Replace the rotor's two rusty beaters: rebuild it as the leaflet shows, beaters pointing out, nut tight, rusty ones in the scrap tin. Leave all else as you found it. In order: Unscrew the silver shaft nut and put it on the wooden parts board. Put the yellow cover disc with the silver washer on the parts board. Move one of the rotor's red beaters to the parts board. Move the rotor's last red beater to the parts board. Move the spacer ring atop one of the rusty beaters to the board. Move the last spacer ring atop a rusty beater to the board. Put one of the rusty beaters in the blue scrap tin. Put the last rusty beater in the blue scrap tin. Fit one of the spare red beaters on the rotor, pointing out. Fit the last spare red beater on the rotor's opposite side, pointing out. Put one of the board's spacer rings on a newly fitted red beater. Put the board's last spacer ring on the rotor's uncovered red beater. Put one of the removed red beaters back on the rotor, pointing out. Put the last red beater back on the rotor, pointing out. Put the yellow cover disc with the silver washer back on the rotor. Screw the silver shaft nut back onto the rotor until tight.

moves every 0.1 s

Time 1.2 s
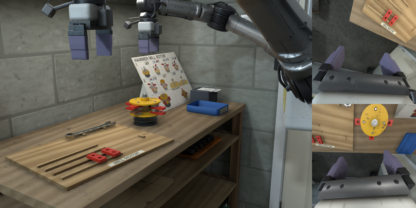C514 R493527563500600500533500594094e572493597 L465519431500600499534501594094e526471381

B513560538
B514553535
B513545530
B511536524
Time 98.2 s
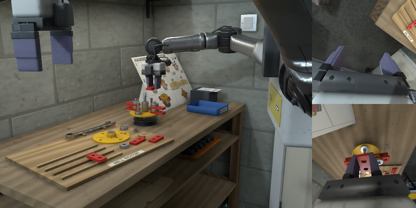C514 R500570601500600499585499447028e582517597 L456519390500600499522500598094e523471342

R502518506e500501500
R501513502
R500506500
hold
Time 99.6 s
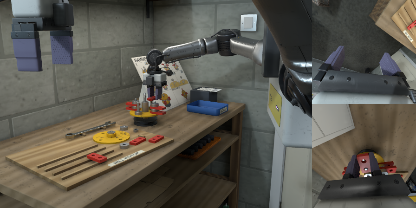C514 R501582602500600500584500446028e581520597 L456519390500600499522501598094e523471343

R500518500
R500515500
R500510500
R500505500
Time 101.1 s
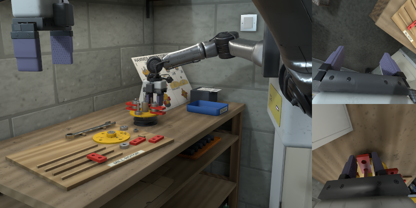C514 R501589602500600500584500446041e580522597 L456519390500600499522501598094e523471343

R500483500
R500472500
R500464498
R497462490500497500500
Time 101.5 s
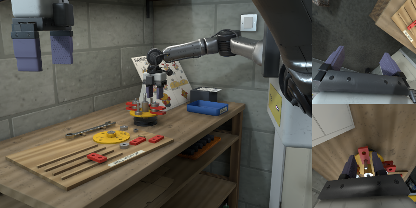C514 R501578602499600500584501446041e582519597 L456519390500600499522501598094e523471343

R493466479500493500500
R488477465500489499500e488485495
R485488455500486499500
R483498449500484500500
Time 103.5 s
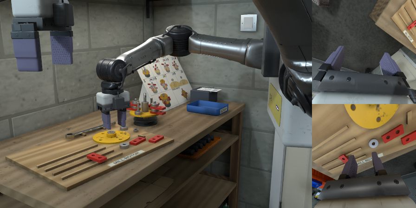C514 R468582496500600500582500557041e523516553 L456519390500600499522501598094e523471343

R483510448500483500500
R485515453500485500500
R487519460500487500500
R492520475500492501500
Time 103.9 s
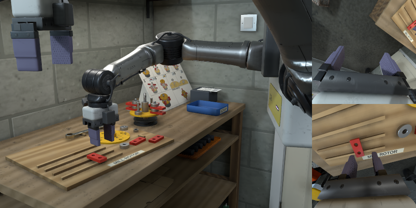C514 R461588476500600501567499574041e514522535 L456519390500600499522501598094e523471343

R496516489
R499509498500499500500
R500504500
hold
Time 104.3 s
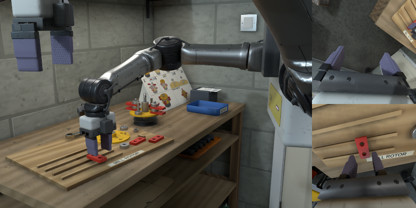C514 R460592473500600501564499577041e513525532 L456519390500600499522501598094e523471343

hold
hold
R499503501499500501500
R499507501
R500512502
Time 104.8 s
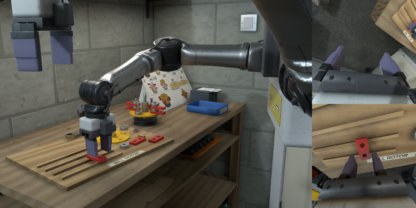C514 R460594474499600500564501577041e513526532 L456519390500600499522501598094e523471343

R500513501500500500460
R500511500
R500508500
hold
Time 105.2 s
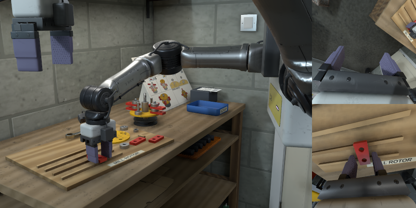C514 R460598474499600500564500577041e513529532 L456519390500600499522501598094e523471342

R500502500
hold
R500500500
hold
hold
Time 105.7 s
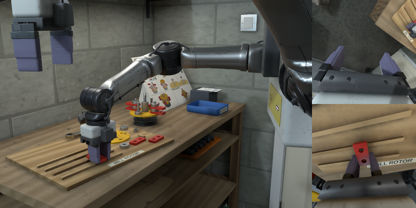C514 R460599474499600500564501577028e513529532 L456519390500600499522501598094e523471343

R500494500
R500486501
R501478507500503500500
R503474515500506500500e505480514
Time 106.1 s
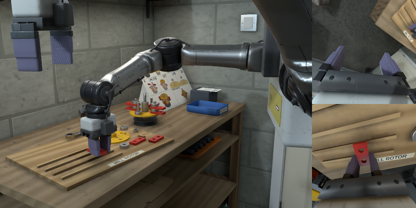C514 R461592476499600500566501575028e514526534 L456519390500600499522501598094e523471342

R506475528500512500500
R508480541500518500500
R510485549499521499500
R511487552499522499500
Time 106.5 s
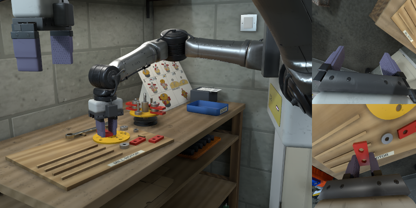C514 R464584493499600499584501555028e520519547 L456519390500600499522500598094e523471342

R511488553500523499500
R511487553501523500500
R511487553500523500500e526489534
R511487553500523500500e528488532
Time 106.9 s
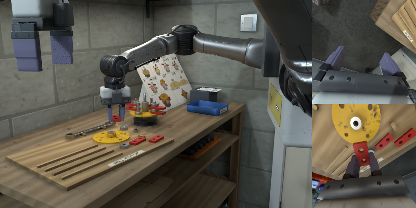C514 R469579516499600499597501523028e531515564 L456519390500600499522500598094e523471342

R511487553500523500500
R511487553500523499500
R511488553500523499500
R511488553500523500500
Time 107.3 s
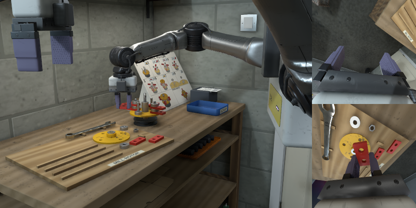C514 R473574539500600499599500489028e543512576 L456519390500600499522500598094e523471342

R511488553500523500500
R511488552500523500500e526495518
R510490550501522500500
R509495546501520500500
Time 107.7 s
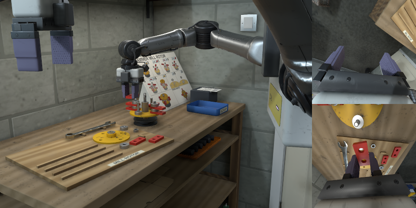C514 R478569560499600500590501457028e554511584 L456519390500600499522500598094e523471342

R507506536500516499500
R505514524500511499500
R503516512
R501512504
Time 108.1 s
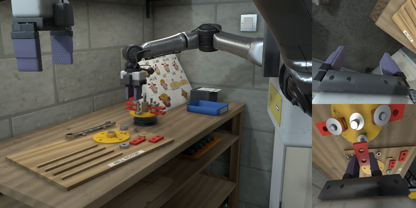C514 R480574569500600499584500446028e559514587 L456519390500600499522501598094e523471342

R500507500500500501500
hold
hold
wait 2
R499502499501500499500
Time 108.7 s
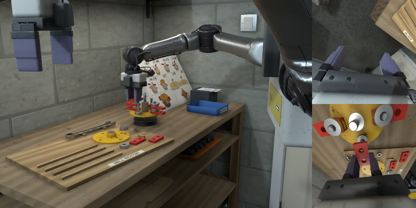C514 R480576569499600499584500446028e559515587 L456519390500600499522501598094e523471343

R498504498
R498507498
R499508500
R500511501
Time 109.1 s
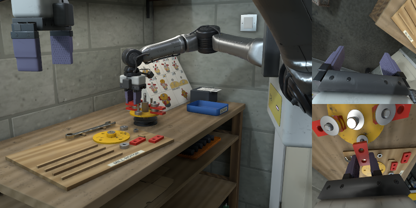C514 R479578569500600500584500446028e557516587 L456519390500600499522501598094e523471343

R500514500
R500519500
R500518500
R500515500e495503498
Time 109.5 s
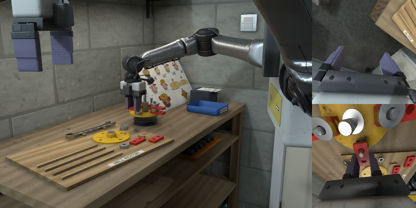C514 R479585569500600500584500446028e557519587 L456519390500600499522501598094e523471343

R500510500
R499504500
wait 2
R500501500500500500513
hold
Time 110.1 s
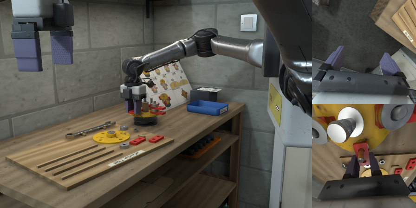C514 R479588569500600500584500445028e556519586 L456519390500600499522501598094e523471343

hold
hold
hold
hold
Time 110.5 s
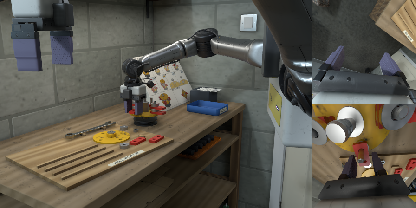C514 R479588569500600500584500445041e556519586 L456519390500600499522501598094e523471343

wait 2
R500494500
R500485500500500500505
R499473500
R498467498
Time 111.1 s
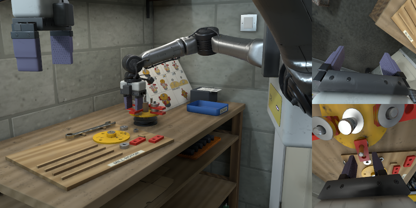C514 R479582568500600500584500445045e557517587 L456519390500600499522501598094e523471343

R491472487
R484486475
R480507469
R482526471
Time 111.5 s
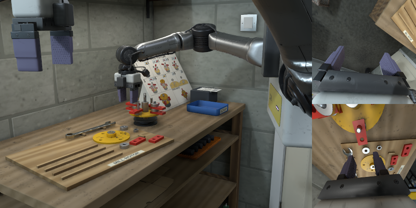C514 R475575562500600500584500445046e551514582 L456519390500600499522501598094e523471343

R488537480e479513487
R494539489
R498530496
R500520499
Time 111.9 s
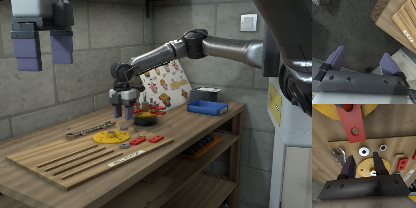C514 R470591554501600500584500445046e544520578 L456519390500600499522501598094e523471343

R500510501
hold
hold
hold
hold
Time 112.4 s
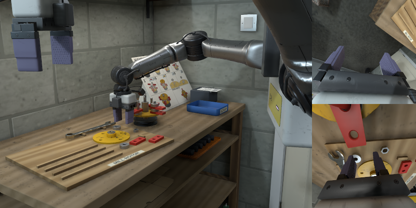C514 R470593554500600500584500445046e544521578 L456519390500600499522501598094e523471343

R498500500500494500500
R496500500500487500497
R493501500499477500500
R491502500500469500500
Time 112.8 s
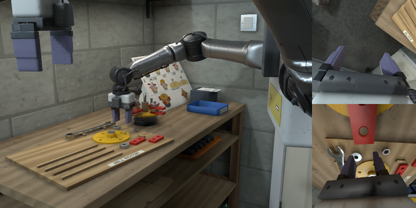C514 R469593554500600500592500462043e543522578 L456519390500600499522501598094e523471343

R490502501500464500500
R490501500500465500500
R492501501500473500500
R495500500500483500500
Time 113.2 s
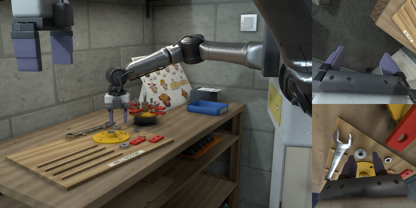C514 R465594555500600500600500509043e540525575 L456519390500600499522501598094e523471343

R498500500500491500497
R499500500500497500497
R500500500500500500497
R500500500500500500497
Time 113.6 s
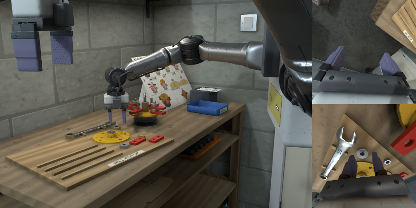C514 R464594554500600500599500516040e540525575 L456519390500600499522501598094e523471343

hold
hold
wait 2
R499502500500497500500
R499505501500494501500e497498498
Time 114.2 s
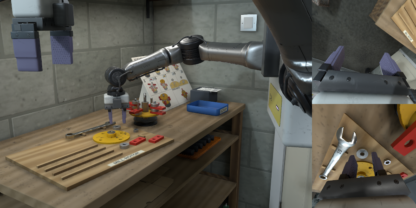C514 R464594555500600500598500518040e540525575 L456519390500600499522501598094e523471343

R498510501500492501500e498501498
R498513501500492500460e496507497
R499514500500495500500
R500511500
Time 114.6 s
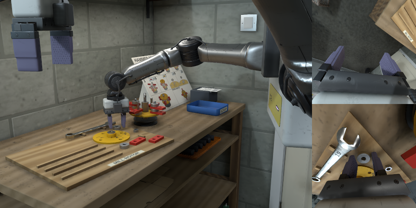C514 R463599555500600500596500528040e539527574 L456519390500600499522501598094e523471343

R500506500
hold
R500502500
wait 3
R501496500
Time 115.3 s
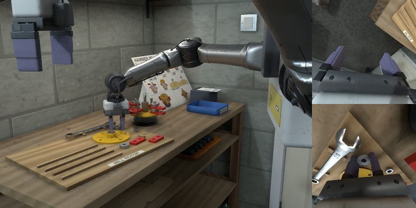C514 R463600555499600500596501528031e538528574 L456519390500600499522501598094e523471343

R501489500
R500479501
R500474501
R501470502500501500500
